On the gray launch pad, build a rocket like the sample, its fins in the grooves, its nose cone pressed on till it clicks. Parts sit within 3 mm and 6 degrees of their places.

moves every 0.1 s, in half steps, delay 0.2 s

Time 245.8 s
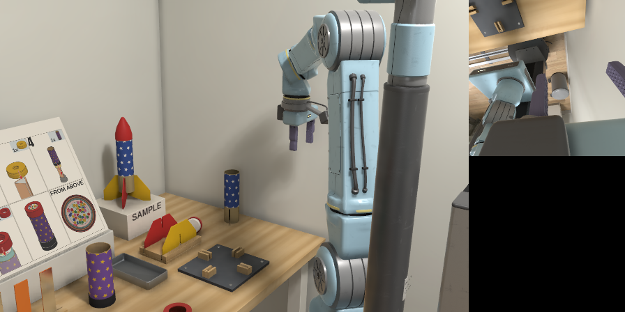C518 R537596560501600500557500582072e550523482

hold
R498496500500502500500
R494492501498508500460
R477500501496516499460
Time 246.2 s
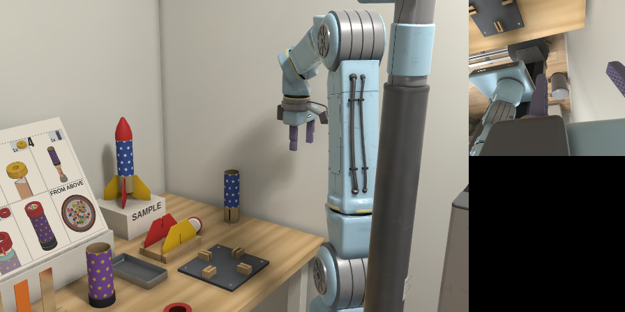C518 R537596560501600500558500582072e550523482

R458516503496522499460
R442530503494528499469
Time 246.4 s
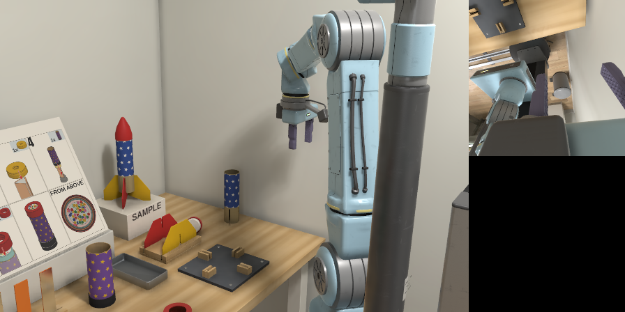C518 R535596561501600498562501578053e549524483

R436536504494534499500
R431538505494536499500
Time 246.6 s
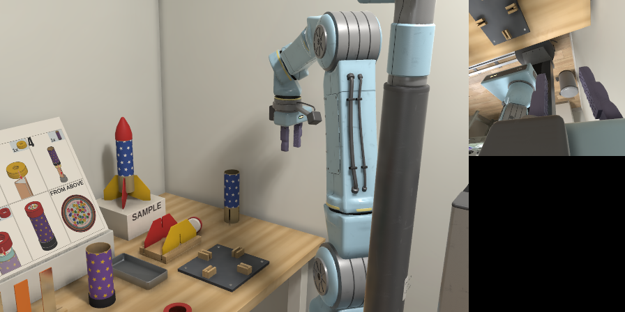C518 R528599561501600496570502571025e547524486

R430538502494536501500
R427538504494536501500
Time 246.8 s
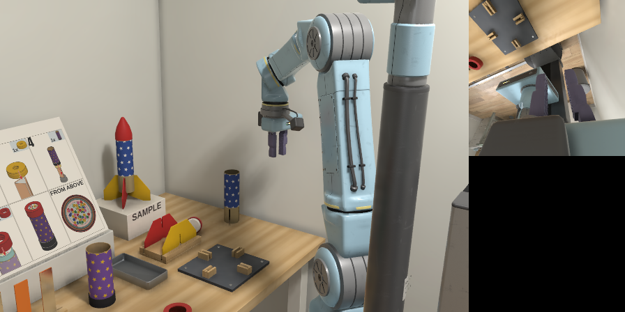C518 R521603561501600494579503561022e545526490

R429538504494536499500
R429538504492536498500
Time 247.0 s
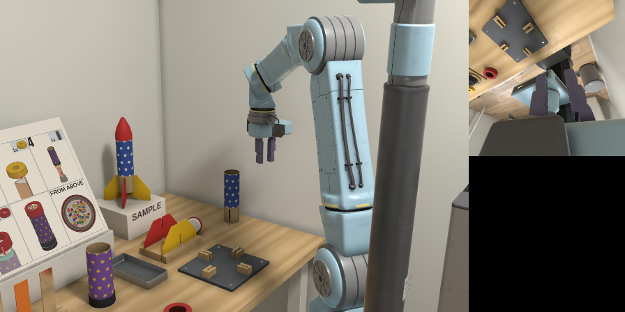C518 R511608562500600491589504546022e541527494

R429538504492536498500
R429538504494536499500
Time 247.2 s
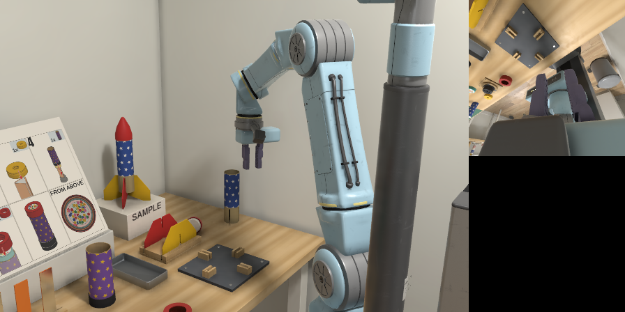C518 R505612562500599489593504537022e537529499

R429538504494536501500
R429536504494536501500
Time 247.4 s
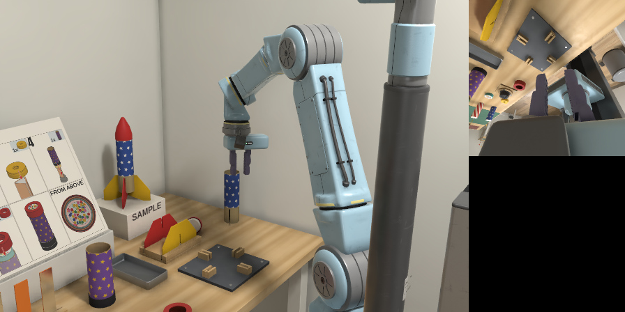C518 R497616563499599487597504524022e533532503

R429536504494534499500
R429536504494534499500
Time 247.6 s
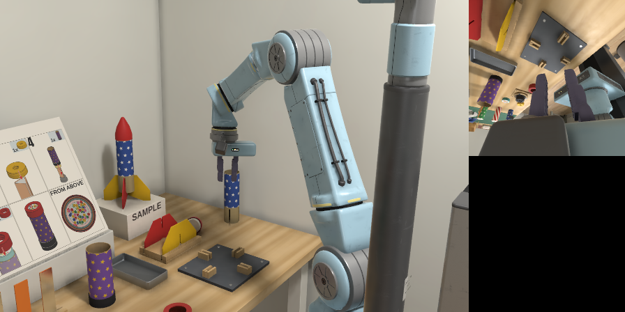C518 R490620563497599485599505510022e528535506

R429538504494536501500
R429538504494536501500
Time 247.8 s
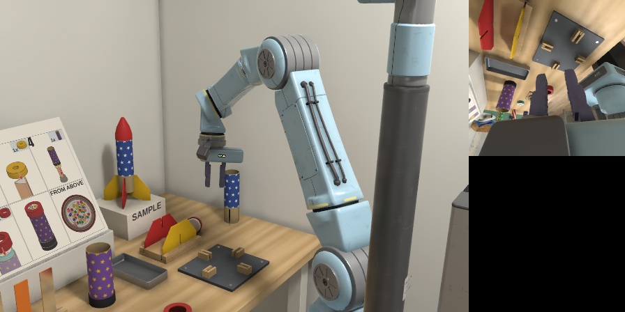C518 R482624564496598483600504497022e523538509

R431536505494536499500
R429538506494536499500
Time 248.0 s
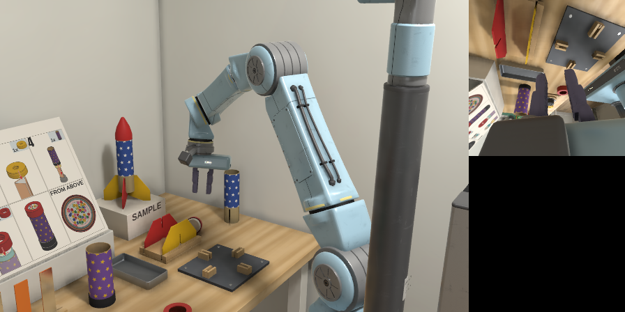C518 R474628564493598481598504483022e518541512

R427538506494536501500
R431536505494534501500
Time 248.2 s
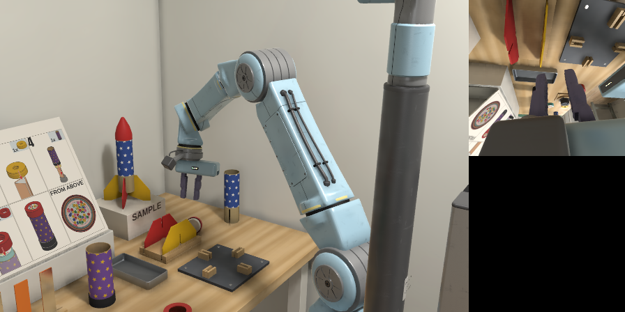C518 R466633565491598480595502469022e513546515

R436534504494532499500
R444530503494528499500
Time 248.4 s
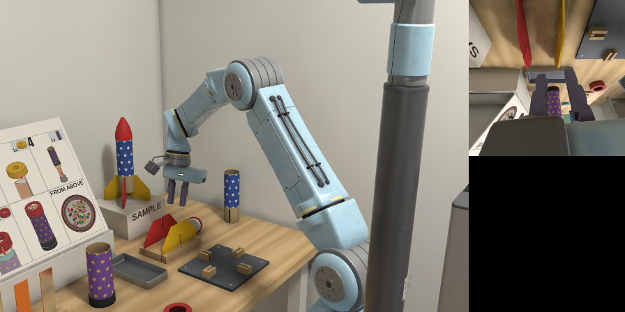C518 R458637566489597479590501457022e508550517

R460520503496520501500
R481510502498510501500
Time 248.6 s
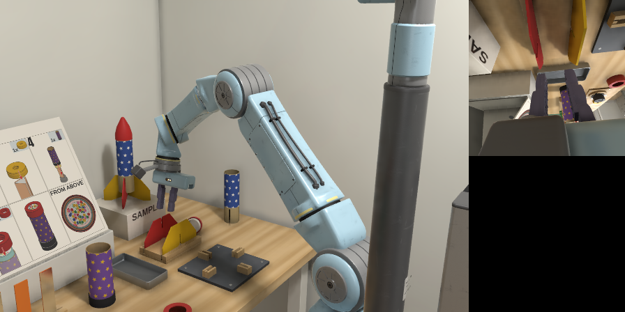C518 R452640566487597478585499447022e503554518

R494504501500504500500
R498500500
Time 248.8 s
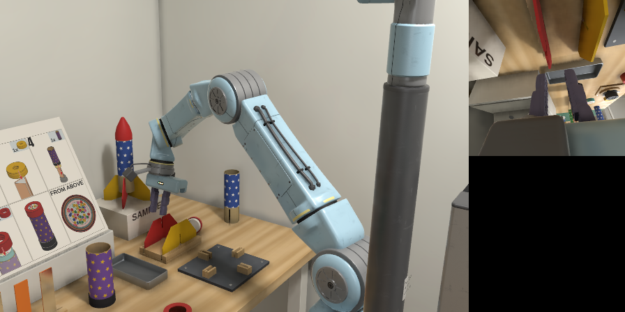C518 R449641566486597478582499443022e502556519

hold
hold
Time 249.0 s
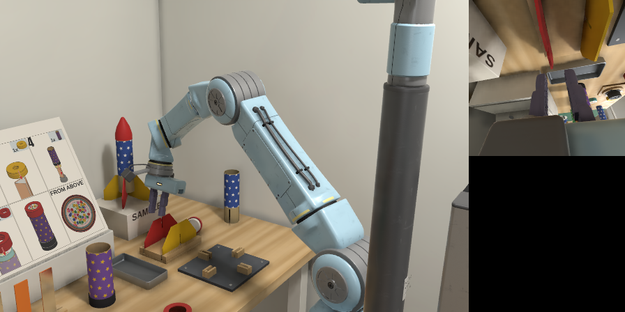C518 R449642566486597478582499443022e501556519

R500508500
R502520499
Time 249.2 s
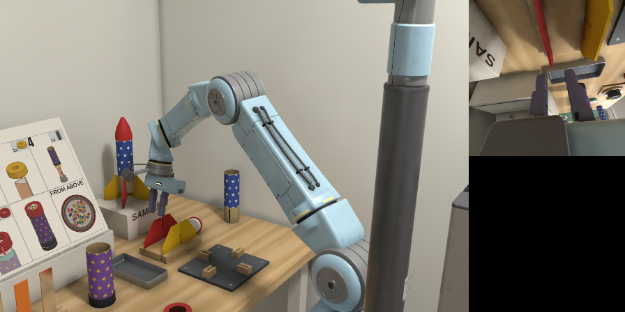C518 R449642566486597479582499443022e501556518

R505532497500498500500
R505536497
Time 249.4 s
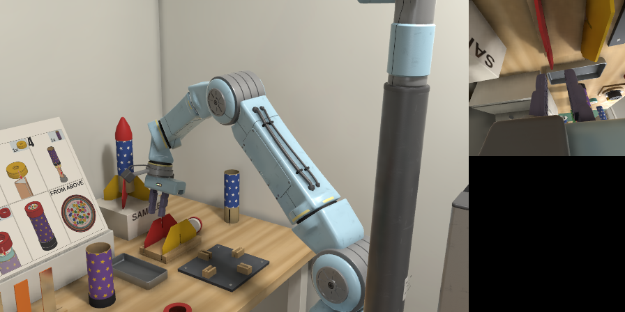C518 R449644566486597479582499443022e501556519

R505536497
R502532499
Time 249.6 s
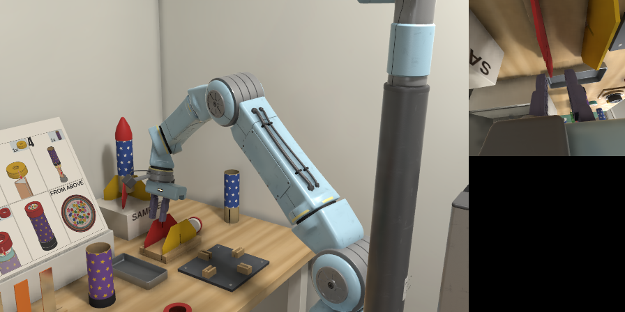C518 R450647566486597478582499443022e500557520

R502522499
hold
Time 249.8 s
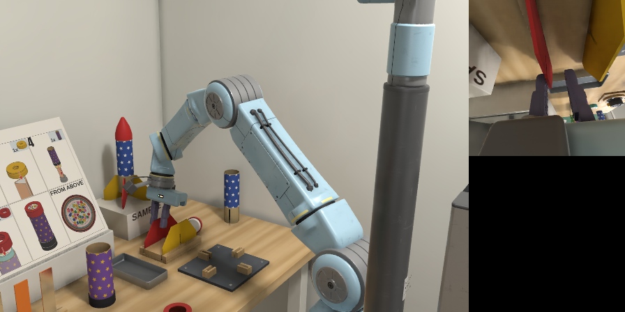C518 R450651565486597478583499444022e500558521

hold
R500498500500500500478
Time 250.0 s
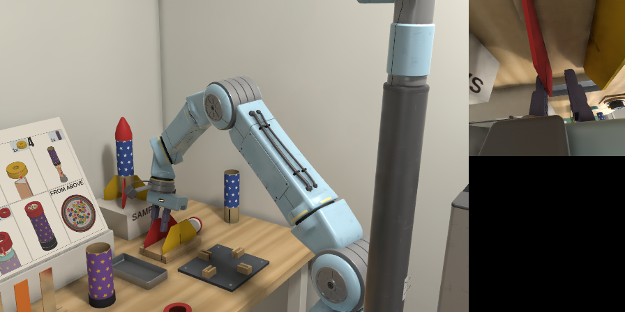C518 R450652565486597478583499444022e500559521

hold
hold
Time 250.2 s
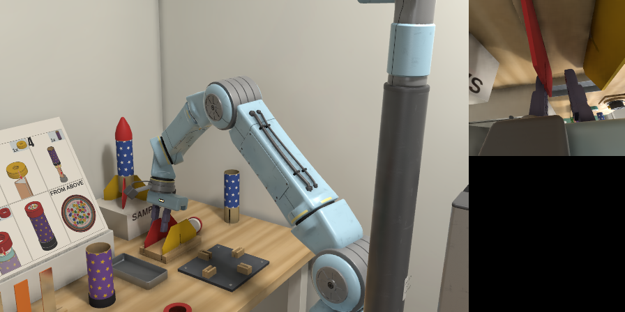C518 R450652565486597478583499444019e500559521

hold
hold
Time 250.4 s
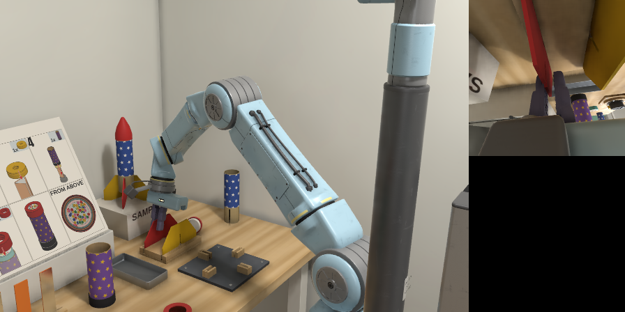C518 R450652565486597478583499444002e500559521

hold
hold
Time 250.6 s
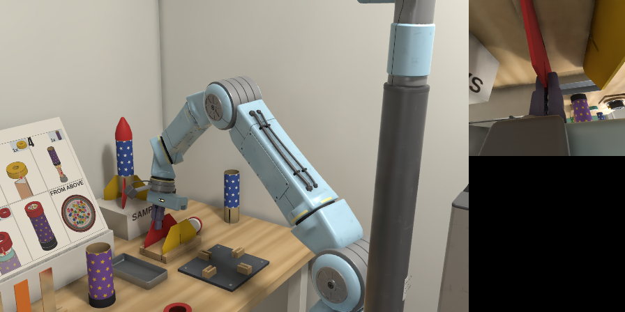C518 R450652565486597478583499443002e500559521

hold
R500484500
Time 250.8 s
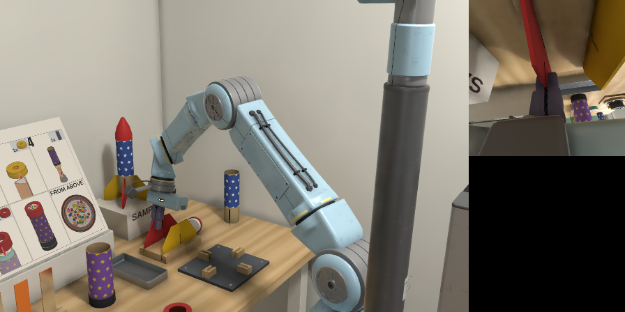C518 R450652565486597478582499443001e500559521

R500464500
R500434500502500500500
